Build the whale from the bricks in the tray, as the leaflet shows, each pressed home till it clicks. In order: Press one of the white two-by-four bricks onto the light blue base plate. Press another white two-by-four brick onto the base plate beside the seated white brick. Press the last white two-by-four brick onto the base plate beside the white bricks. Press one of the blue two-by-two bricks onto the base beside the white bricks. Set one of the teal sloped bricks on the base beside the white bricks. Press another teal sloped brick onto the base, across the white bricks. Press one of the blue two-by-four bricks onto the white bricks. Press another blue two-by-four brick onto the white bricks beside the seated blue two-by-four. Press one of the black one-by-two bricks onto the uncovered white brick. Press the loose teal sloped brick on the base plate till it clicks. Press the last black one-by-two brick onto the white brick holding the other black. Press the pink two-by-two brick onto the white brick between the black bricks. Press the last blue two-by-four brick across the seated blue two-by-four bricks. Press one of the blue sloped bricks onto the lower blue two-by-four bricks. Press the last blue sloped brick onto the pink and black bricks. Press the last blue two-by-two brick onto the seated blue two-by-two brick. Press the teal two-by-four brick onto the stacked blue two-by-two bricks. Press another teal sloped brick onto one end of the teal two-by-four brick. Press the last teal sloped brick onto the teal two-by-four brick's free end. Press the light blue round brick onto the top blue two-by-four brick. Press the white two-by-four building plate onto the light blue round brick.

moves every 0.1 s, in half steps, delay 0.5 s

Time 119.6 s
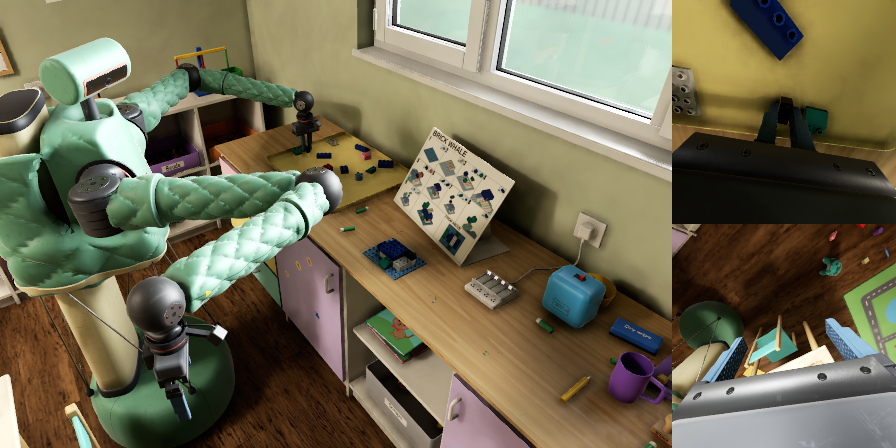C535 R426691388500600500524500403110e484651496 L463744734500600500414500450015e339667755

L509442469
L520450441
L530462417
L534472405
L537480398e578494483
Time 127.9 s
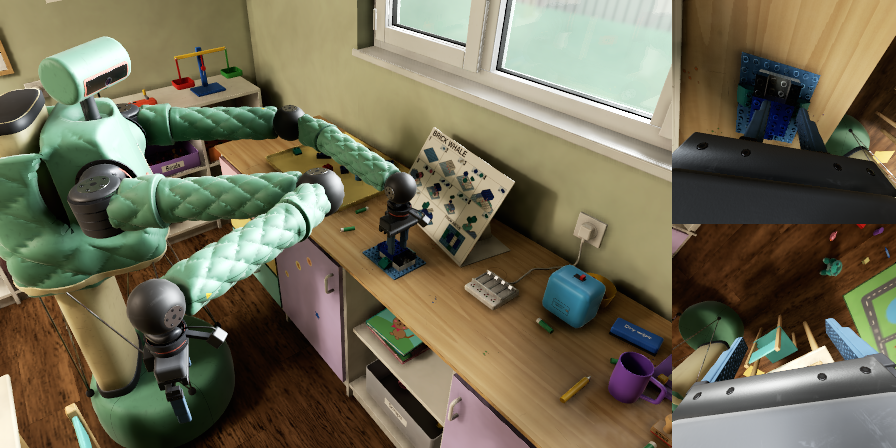C535 R426691388500600500524500403110e484651496 L540730546500600500423500436038e454665640

L491492614499476502500
L491492614500476500500
L491492609500478500500
L490496611500478500500e471502564
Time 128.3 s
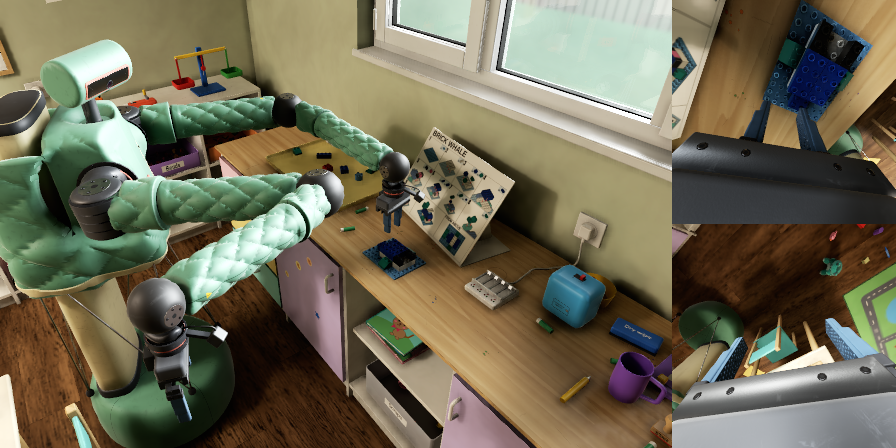C535 R426691388500600500524500403110e484651496 L538728567501600500433501426038e450663661

L491496614500478500500
L491494609500478500500
L490498611499476502500
L491496609500476500500e468502551
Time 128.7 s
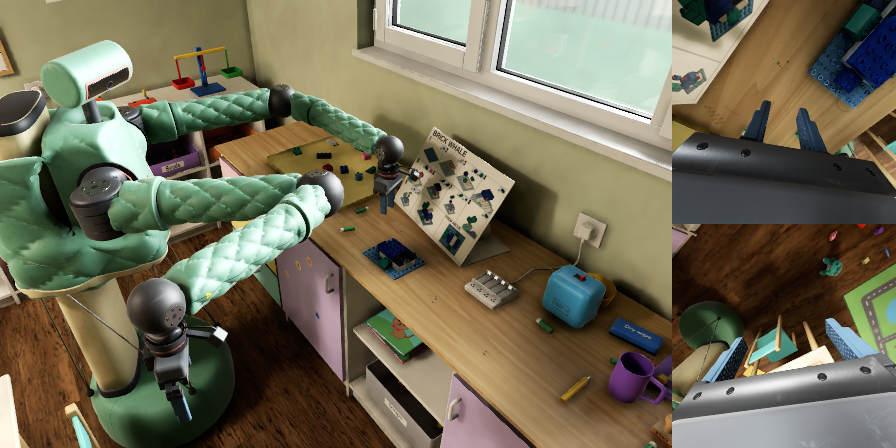C535 R426691388500600500524500403110e484651496 L537727591500600500448500415038e442663680

L490498611502478501500
L491496609500478500500
L492500612500476500500e468510542
L491498614500476500500e466504541
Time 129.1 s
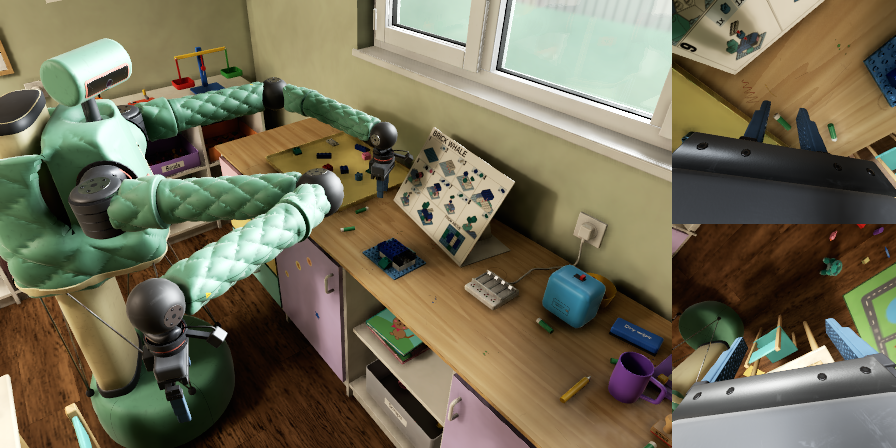C535 R426691388500600500524500403110e484651496 L535726616500600500463500407038e433663696

L491498609500478500500e469506536
L491502614500476500500e470508534
L491502614500476500500
L490502611500478500500
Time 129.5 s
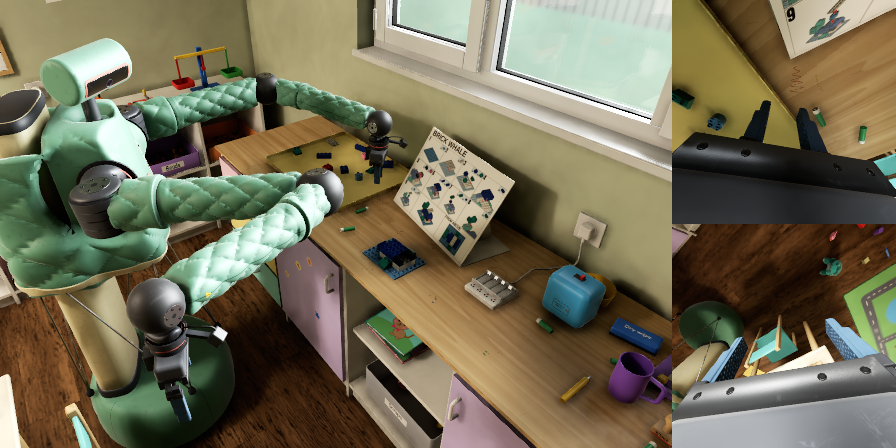C535 R426691388500600500524500403110e484651496 L533726639500600500480500402038e424662709

L490504611500478500500
L492504612502476501500e480508519
L492504610502476501500e481504515
L492506607501478498500e484508514
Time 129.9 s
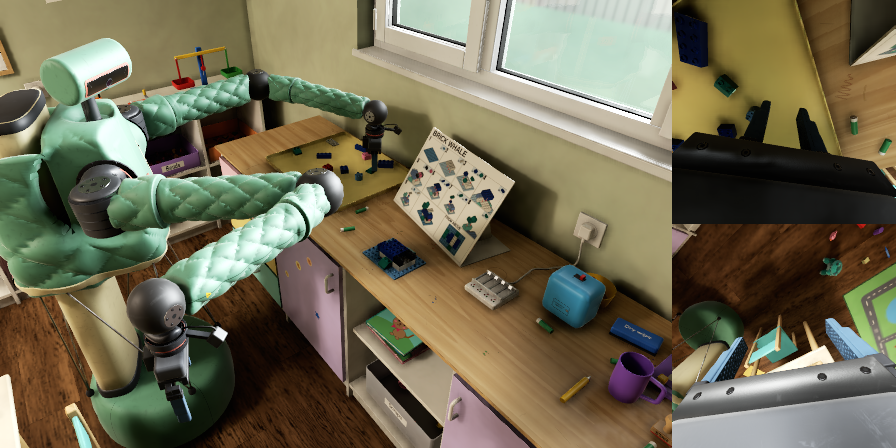C535 R426691388500600500524500403110e484651496 L531727664500600500498500400038e414662719

L489514608501478498500e484514514
L490516598501480498500e489516508
L493518577500484500500
L497512547500488500500
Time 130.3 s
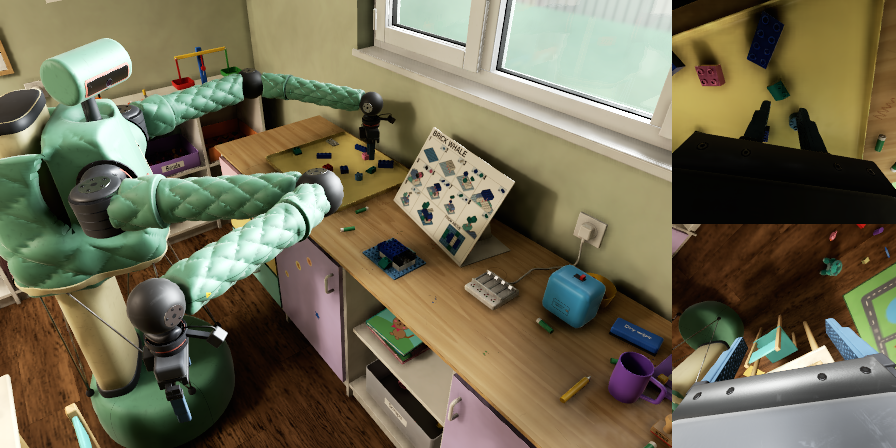C535 R426691388500600500524500403110e484651495 L529728688500600500515500401038e407663726

L496516518
hold
L498494499
hold
